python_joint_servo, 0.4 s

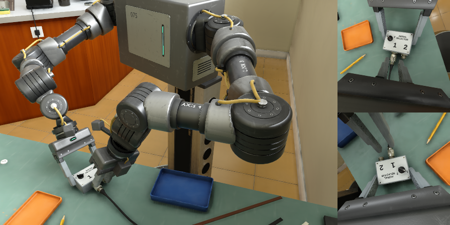R joints 69 5 -77 87 -65 -13 -109, 486 122 821, 0 56 -83, 100 0 0, 80. L joints 80 50 -88 125 -62 -17 -114, 479 199 847, 27 -38 -89, -96 -1 -28, 25. Torso joints 670. Base. Camera 739 712 1397, -60 -60 -53, -71 70 0
right.servo_j([1.205, 0.087, -1.345, 1.525, -1.136, -0.228, -1.904])
right.gripper.move(0.080)
left.servo_j([1.390, 0.875, -1.534, 2.175, -1.075, -0.291, -1.997])
left.gripper.move(0.025)
torso.move(0.670)
base.move(0.000, 0.000, 0.000)

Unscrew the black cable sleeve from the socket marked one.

right.servo_j([1.200, 0.086, -1.348, 1.517, -1.130, -0.228, -1.912])
right.gripper.move(0.065)
left.servo_j([1.363, 0.863, -1.539, 2.147, -1.056, -0.308, -2.027])
